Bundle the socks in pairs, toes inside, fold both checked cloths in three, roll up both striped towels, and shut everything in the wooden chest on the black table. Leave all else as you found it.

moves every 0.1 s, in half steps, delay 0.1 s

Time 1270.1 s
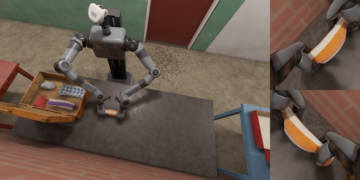C567 R427808313499600500503500400012t517534622i525562624m506564624r486560621e369700372 L466806306500600500541500591016t518468623i525437624m506435624r486438622e544739386

Rt500498501i500499500r500498500 Lt499501500r500502499
Rt500498501 L500500500i500500501
hold
Rt500499500 Lt500500501
Lm500500501
Lt500499500
Lm500501500r500502500
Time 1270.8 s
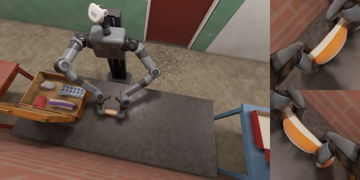C567 R427808313499600500503500400017t517530623i525561624m506563624r486558621e369700372 L466806306500600500541500591019t517472624i525437625m506436624r486441621e544739386

Lt500497500i500501500
Rt500499500i500500501
hold
Lm500501500r500502500
Li500502499m500502500
hold
R498500499
L500500500i500501500
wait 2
Lt500497499
Lr500502500
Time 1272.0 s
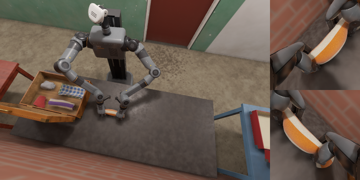C567 R427808313499600500503500400018t517528623i525561625m506563624r486558621e369699372 L466806306500600500541500591018t517471624i525437625m506437625r486442622e544739386

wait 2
R499492502 L500492500e502492497
R497482500 L499482502500498500500r500501499e505486497
R497478500500498500500 L499476502
R497476500 L498476503500498500500
R498476499500498500500 L499476502
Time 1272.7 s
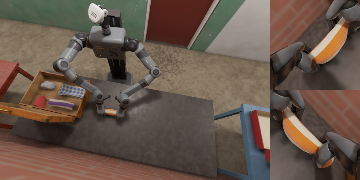C567 R427804313499600500504500400018t517528623i525562625m506563624r486558621e367696373 L466802306500600500540500592018t517471624i525437625m506437624r486442621e545737385

R498478499 L499476502500498500500
R497478500500498500500 L499478502
R496474499 L496476502500498500500
R494466501500496500500e478486511 L493466505500498500500
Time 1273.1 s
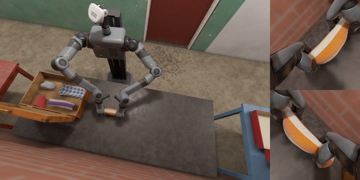C567 R426799313499600500505500400018t517528623i525562625m506563624r486558621e366692374 L465797307500600500539500592018t517471624i525437625m506437624r486442621e546735385

R490458503e473480514 L491458508500496500500
R488454503500496500500e480470515 L488454508500496500500
R488452503500496500500e485462516 L489452507500496500500
R489456504500496500500e486464517 L491454508502496501500
